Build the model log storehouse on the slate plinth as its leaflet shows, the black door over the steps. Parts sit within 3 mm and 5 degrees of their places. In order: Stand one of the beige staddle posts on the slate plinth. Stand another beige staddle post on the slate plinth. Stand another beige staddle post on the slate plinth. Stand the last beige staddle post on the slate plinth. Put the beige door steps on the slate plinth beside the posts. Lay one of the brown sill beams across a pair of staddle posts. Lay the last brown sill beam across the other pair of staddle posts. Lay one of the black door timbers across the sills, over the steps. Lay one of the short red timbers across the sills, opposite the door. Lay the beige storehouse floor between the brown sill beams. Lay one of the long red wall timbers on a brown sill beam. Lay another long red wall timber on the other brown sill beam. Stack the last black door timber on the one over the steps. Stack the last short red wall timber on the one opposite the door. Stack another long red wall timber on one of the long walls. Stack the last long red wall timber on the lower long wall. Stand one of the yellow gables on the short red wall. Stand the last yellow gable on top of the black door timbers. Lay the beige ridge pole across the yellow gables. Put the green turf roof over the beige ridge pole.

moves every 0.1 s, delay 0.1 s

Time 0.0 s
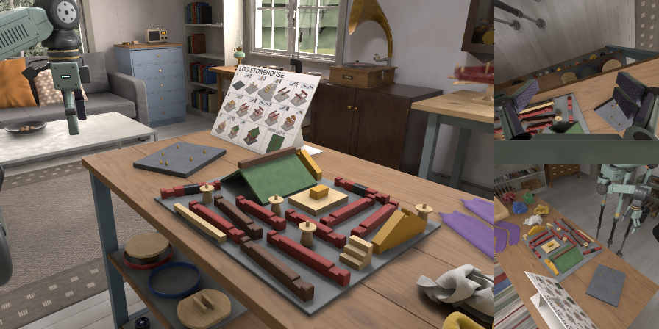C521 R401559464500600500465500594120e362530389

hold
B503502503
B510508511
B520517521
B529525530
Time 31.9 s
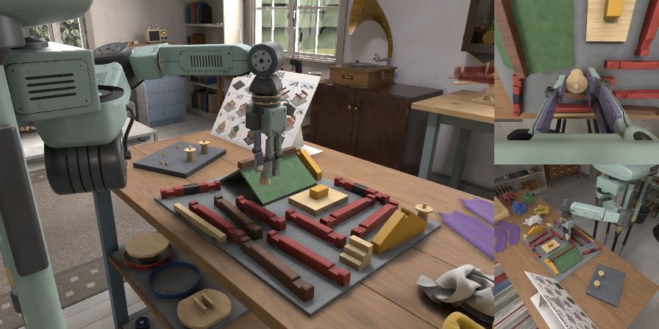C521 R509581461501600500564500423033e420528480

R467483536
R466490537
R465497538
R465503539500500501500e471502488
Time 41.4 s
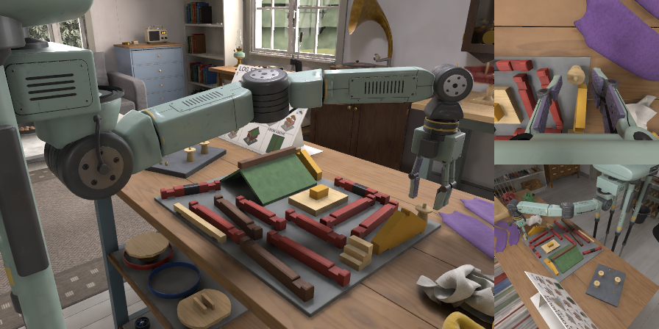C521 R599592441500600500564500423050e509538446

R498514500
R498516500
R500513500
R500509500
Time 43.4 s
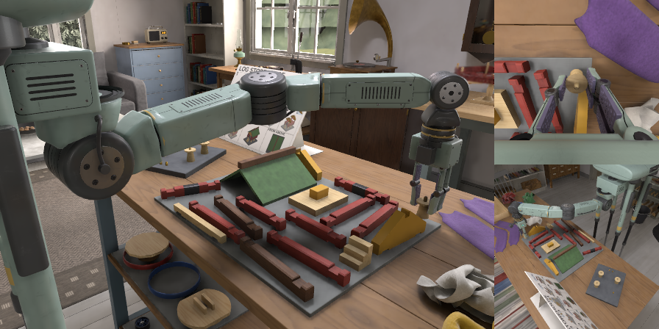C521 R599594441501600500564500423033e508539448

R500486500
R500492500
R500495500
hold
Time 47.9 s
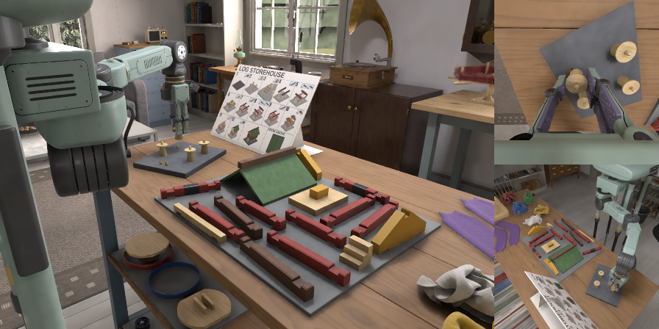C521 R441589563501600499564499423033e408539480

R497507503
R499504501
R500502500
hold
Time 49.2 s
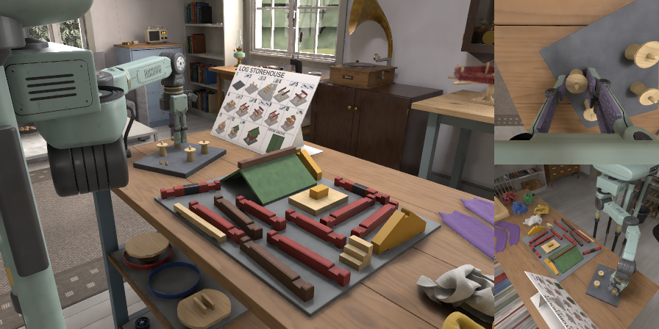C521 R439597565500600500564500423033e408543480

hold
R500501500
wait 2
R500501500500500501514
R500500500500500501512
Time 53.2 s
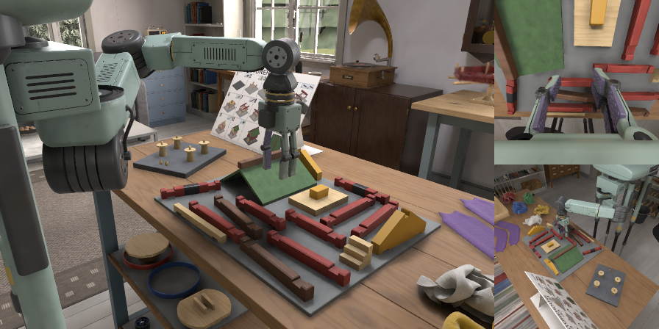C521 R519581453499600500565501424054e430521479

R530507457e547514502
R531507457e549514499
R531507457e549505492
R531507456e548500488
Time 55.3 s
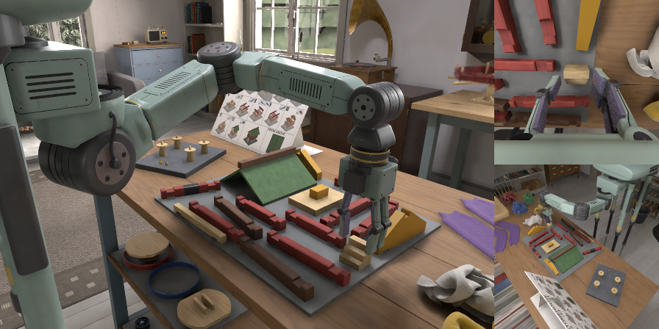C521 R552596405500600500565500424055e486527466

R500517500
R500512499
R500507500
R500504500
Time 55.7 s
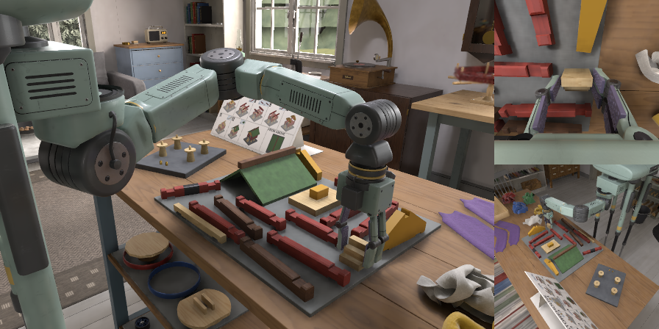C521 R552602405500600500565500424055e487530466

R500502500500499500500
R500501500
hold
R500500500500500500478
hold
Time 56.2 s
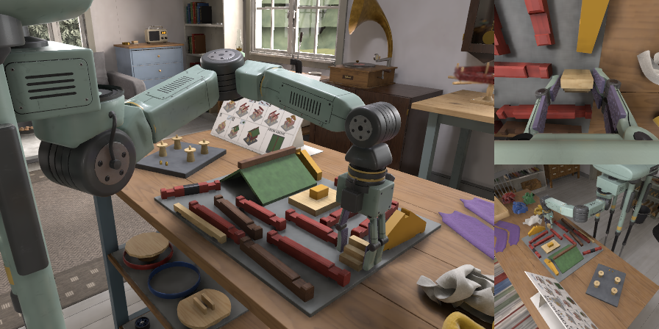C521 R552603405500600500566500425055e487530466

hold
hold
hold
hold
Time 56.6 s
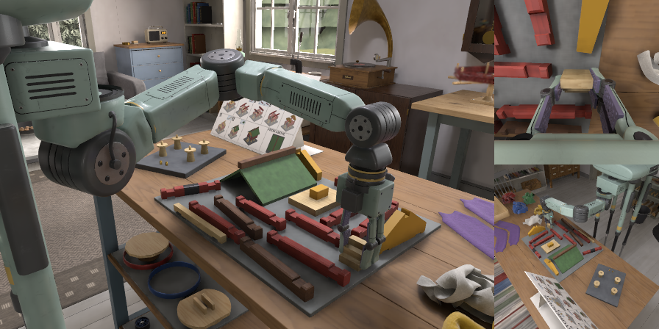C521 R552603405500600500566500425044e487530466

hold
hold
R500499500
R500491500
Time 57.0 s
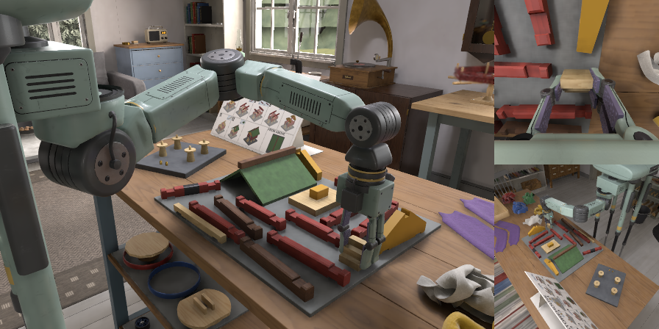C521 R552603405500600500566500425043e487530466

R500481500
R500478500
R500481500
R500486500
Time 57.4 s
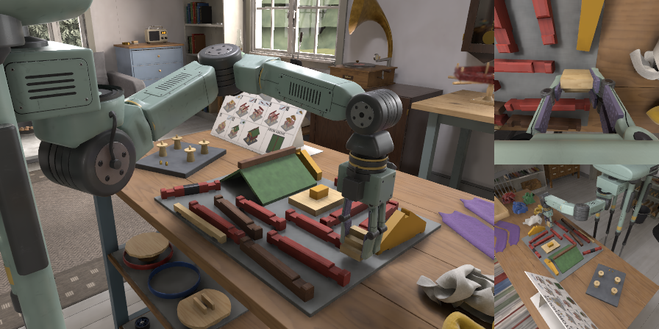C521 R552597405500600500566500425043e486527466

R500491501
R500495500
hold
hold
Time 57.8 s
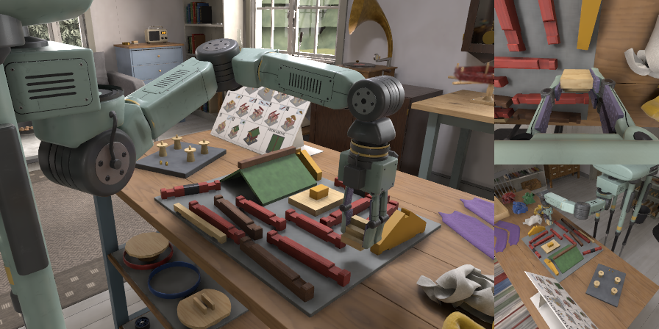C521 R552592405500600500566500425043e485525465

R500500500
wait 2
R494498507
R486497515500499500500e482501512
R476495525500498500500e470501518
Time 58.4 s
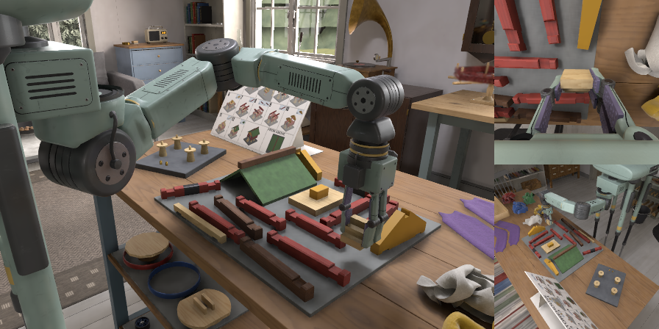C521 R551592406500600500566500425043e484525466

R469494533500497500500
R466492537500496500500
R465492538500496501500
R463493539500497501500
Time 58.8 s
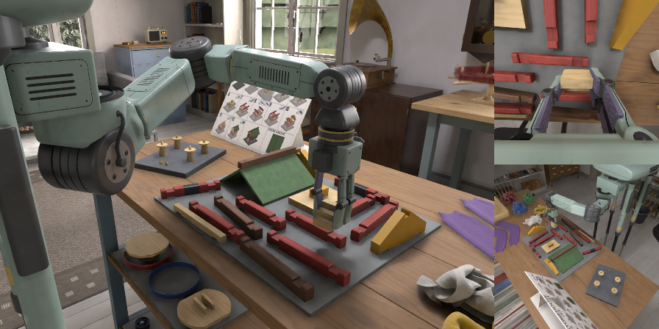C521 R539589419501600500569499428043e467524475

R464493538500497501500
R464492538500496501500
R463492539500496501500
R464493538500497501500e449506502
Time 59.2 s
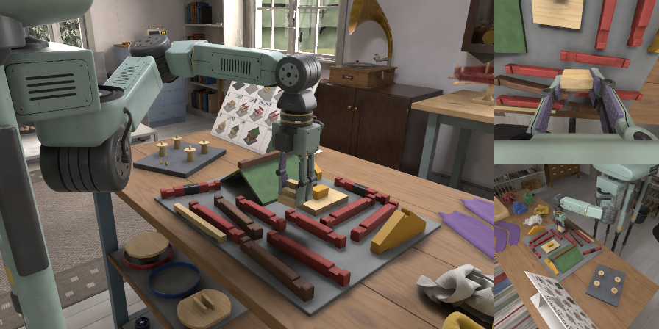C521 R522585436501600500573499431043e442524480

R464493538500497501500e450507499
R464493538500496501500e451506496
R463492539501496501500e452506493
R463492540501496501500
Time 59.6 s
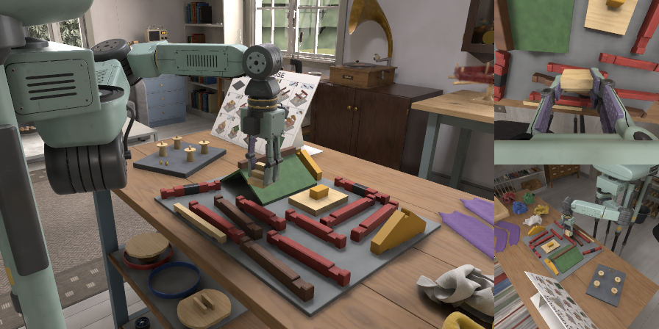C521 R506582453500600499576499435043e419527480

R465492539500496500500
R464494538500497500500
R463495539501497501500
R464500539501496501500
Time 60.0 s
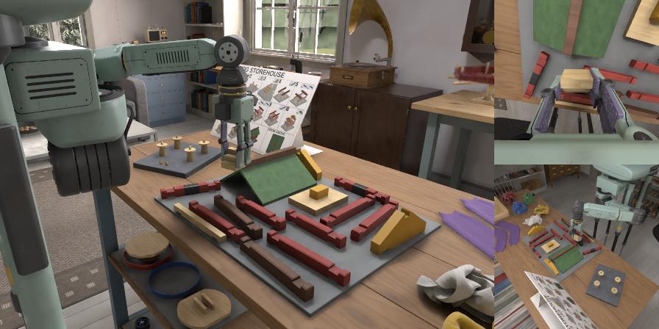C521 R490579470501600499580499440043e400530474

R465506538500496501500
R464510539500496501500
R465511538501497500500
R465512538501497500500
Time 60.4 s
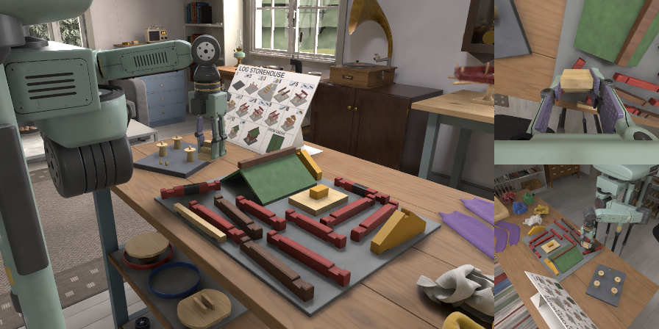C521 R473581487500600499583500444043e387534468

R464511539501496500500
R465511538500496500500e486512491
R465511538500497501500e489512493
R464512538501497501500
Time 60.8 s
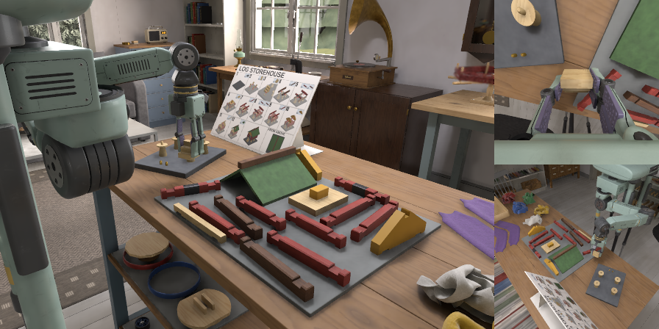C521 R458586504501600499586499449043e378540463

R465511537501497501500
R469509533501497500500
R474509529501497500500
R481509522
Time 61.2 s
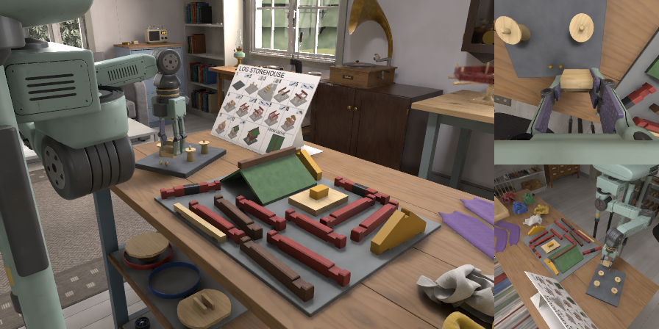C521 R443590520500600499588499453043e375543461

R488508514501499500500
R494507507
R498506503
R500504501
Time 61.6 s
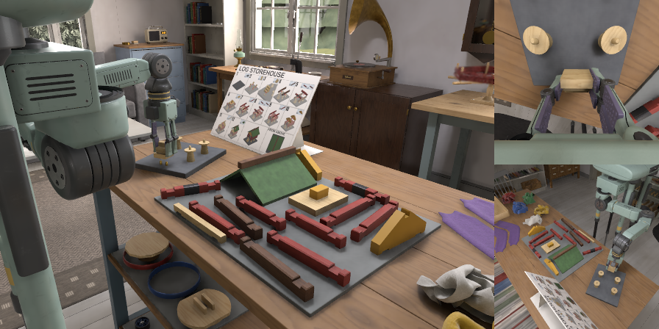C521 R436594527501600500589499455043e375545461

hold
hold
R500500500
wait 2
R500505499500499501500
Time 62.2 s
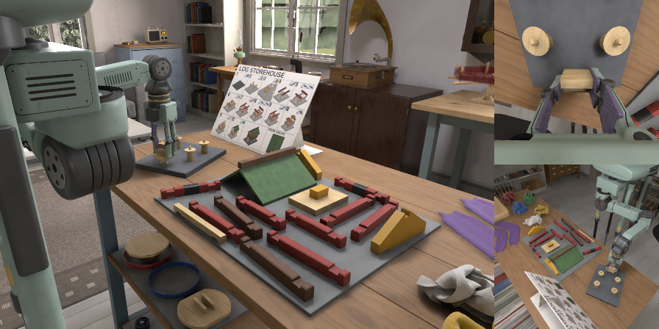C521 R436595527500600500589500455043e375546461

R499510499
R499511499
R500510499
R500508500
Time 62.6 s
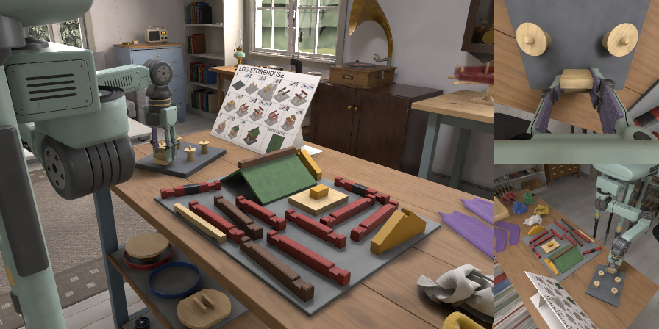C521 R436599526499600500590500455043e375547461

R500505500
R500502500
R500502500
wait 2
R500502500500500500514
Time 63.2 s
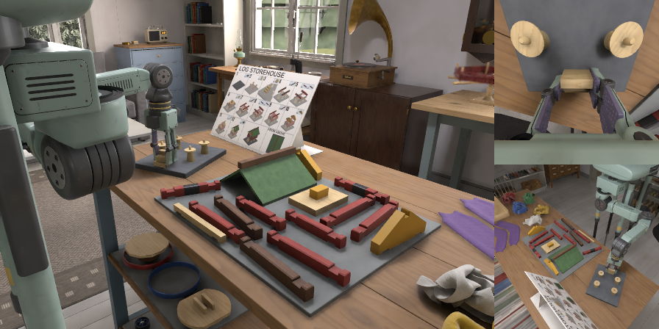C521 R436601526500600500590500455043e375548461

R500501500500500500511
hold
hold
hold
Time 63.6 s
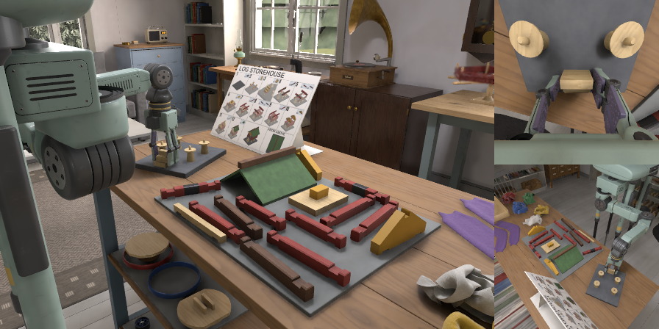C521 R436601526500600500590500455054e375548461

hold
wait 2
R500491500
R500481499500499500476
R503471495500498500500
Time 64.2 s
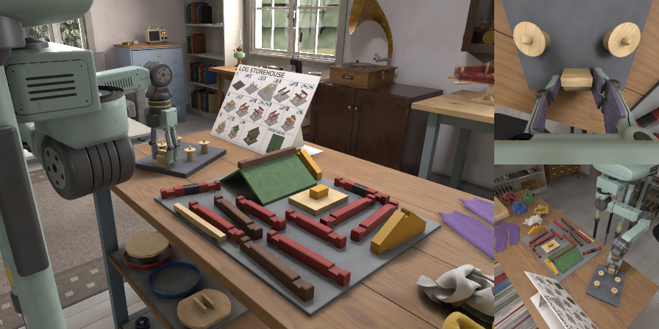C521 R436598526500600500590500456054e375547461

R509469489500496500500
R518479476500491500500
R526494463500486500500
R530502458500484500500e498499498
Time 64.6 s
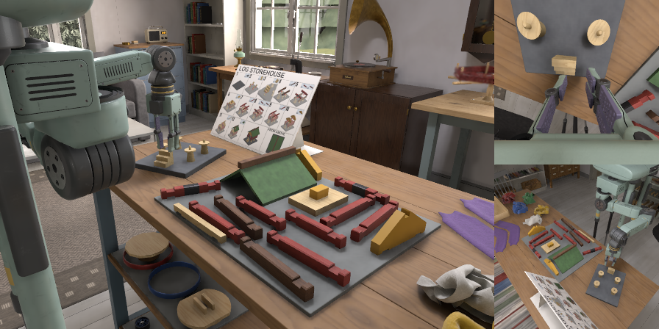C521 R442588518500600500594500465030e375541460

R531503458499484500500e500502501
R532504456499484499500e504498503
R531503456499484499500e506495504
R530503457499485500500
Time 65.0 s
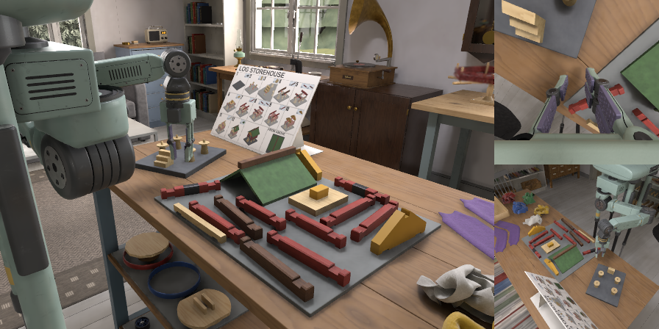C521 R455589500500600501599501489030e375540460

R531503457499484500500
R531503458499484499500
R531503457499484499500
R531503457499484500500
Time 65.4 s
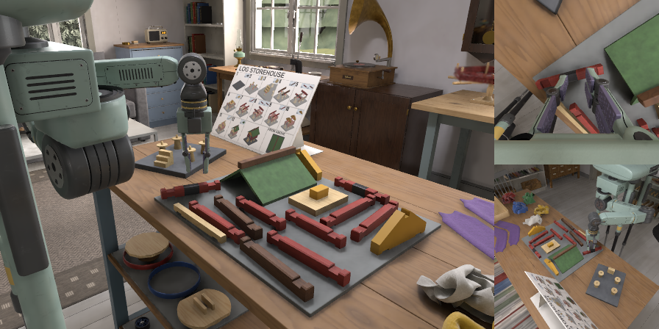C521 R469591481500600500599500513030e379536463

R531503458499485500500
R531503458500485499500e529489516
R530502459500485499500
R527502463499486499500
